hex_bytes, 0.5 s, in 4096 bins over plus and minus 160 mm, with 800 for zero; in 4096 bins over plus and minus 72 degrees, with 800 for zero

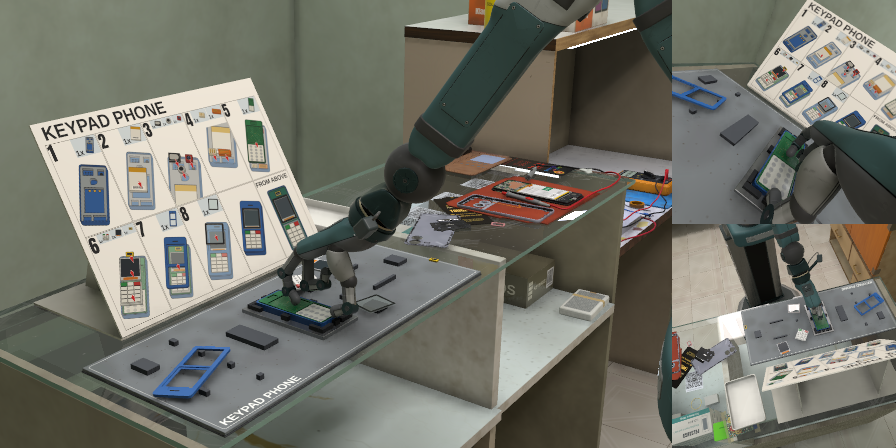R -30 512 1102, -12 98 -14, -81 -2 59, 33, tips 16 15 110, 15 81 112, 7 43 65. Camera 534, 0 33 94, 100 1 0

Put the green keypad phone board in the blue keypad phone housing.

7F484A7058008008009F380280D7F280080080080080084B
